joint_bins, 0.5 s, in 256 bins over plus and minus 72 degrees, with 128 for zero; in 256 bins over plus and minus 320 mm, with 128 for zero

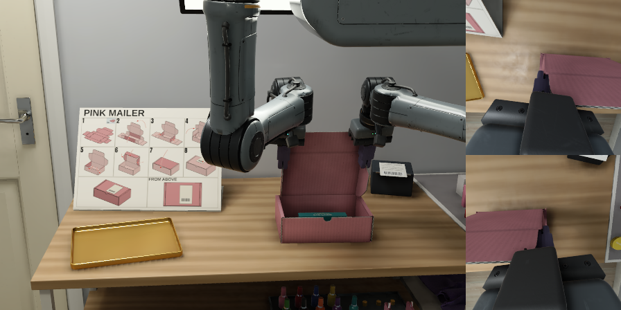R joints 0 6 -33 101 35 -79 -7, 451 -107 185, 34 0 -94, 10 -99 4, 2. L joints 0 3 -32 100 36 -78 -12, 456 102 186, 34 -1 -94, -14 -99 -4, 2. Torso joints 741. Base. Camera -871 299 655, 95 -5 -32, -5 -100 0

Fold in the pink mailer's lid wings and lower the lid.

123 127 124 130 142 140 135 0 122 127 125 130 138 140 138 1 128 128 128 128
